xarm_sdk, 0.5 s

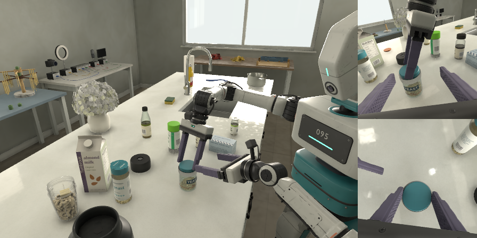R 554 -208 134, 30 17 -94, 50 -87 0, 68. L 492 -138 168, 36 -87 -34, -92 -38 0, 106. Base. Camera 818 551 686, -26 -87 -41, -96 30 -1
right.set_servo_cartesian([554.4, -208.2, 134.0, 179.9, -20.4, 29.7])
right.set_gripper_position(448)
left.set_servo_cartesian([491.8, -138.3, 167.9, 179.2, -70.3, -66.8])
left.set_gripper_position(704)
base.move(0.0, 0.0, 0.0)

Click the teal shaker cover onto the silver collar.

right.set_servo_cartesian([554.5, -208.4, 136.6, 179.9, -20.5, 29.7])
right.set_gripper_position(377)
left.set_servo_cartesian([491.7, -138.4, 167.5, 179.2, -70.3, -66.8])
base.move(-0.2, -0.1, 0.0)
